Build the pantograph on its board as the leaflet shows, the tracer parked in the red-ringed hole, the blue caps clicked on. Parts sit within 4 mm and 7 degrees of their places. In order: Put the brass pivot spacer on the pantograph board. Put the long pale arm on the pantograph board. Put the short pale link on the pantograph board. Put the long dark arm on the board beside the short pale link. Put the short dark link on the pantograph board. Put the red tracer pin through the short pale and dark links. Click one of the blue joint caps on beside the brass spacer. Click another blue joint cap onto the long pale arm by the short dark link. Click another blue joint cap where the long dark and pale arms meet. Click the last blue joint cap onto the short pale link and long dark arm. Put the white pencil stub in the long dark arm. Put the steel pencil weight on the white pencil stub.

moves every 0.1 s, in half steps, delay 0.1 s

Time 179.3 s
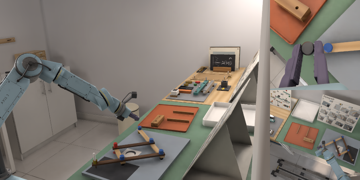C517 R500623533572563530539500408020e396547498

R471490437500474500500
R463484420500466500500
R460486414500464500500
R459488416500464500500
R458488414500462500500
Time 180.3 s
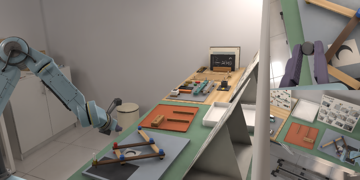C517 R480616492543562565584500445020e400529474

R455496406498464500500
R453500405498464500500
R455502402498464502500
R458504410500466502500
R463506424500472500500
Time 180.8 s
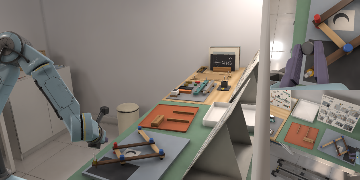C517 R468615467519563575597500475020e408523454

R471508441498480500500
R484506462498486500500
R492504479
R495502490500496500500
R497502494
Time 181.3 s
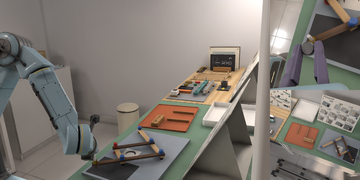C517 R461617454506563577600501492020e412523444

hold
R500500500
hold
hold
R500502518498500502500
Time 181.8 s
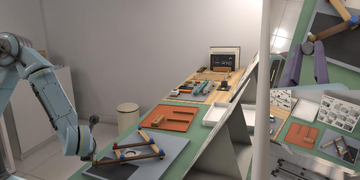C517 R461617453505563577600501493020e413523443

R502502536e493502527
R500506540
R500510532
R500510518
R501510506
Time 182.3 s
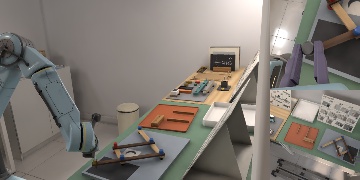C517 R461618460505564577600501493020e412524449

R500508500
R500504500
hold
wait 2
R500504500498500500500
R502508500
